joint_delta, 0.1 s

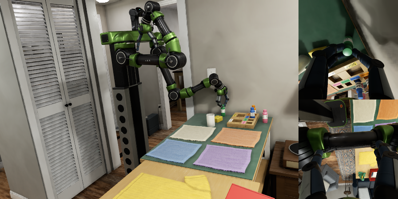R joints 2 77 131 1 112 -2, 261 -208 1442, 0 0 -100, 100 0 0, 126, tips 0 -75 146, 12 74 147, -12 74 147. L joints 9 11 104 -28 -84 -141, 554 364 915, 0 0 -100, 60 80 0, 14, tips 0 16 145, 12 -16 146, -12 -14 146. Torso joints 648. Base. Camera 1072 -1461 1437, -54 81 -22, 84 53 -12

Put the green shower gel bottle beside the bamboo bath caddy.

L500502504500495498486t500494498i500507498m500503499 B500500500
